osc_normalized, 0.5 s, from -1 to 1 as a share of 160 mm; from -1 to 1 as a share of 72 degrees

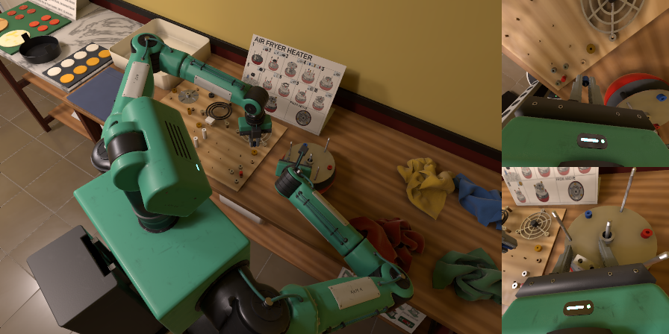R 570 66 972, 69 43 -58, 53 -85 0, 52. L 514 226 982, 0 0 -100, 83 -56 1, 12. Base. Camera -10 -323 1887, 40 43 -81, 74 -67 1

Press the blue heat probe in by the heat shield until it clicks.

[0.000, 0.000, 0.000, 0.000, 0.000, 0.000, 0.06, 0.370, -0.306, 0.464, 0.000, 0.000, 0.000, 0.99, 0.000, 0.000, 0.000]
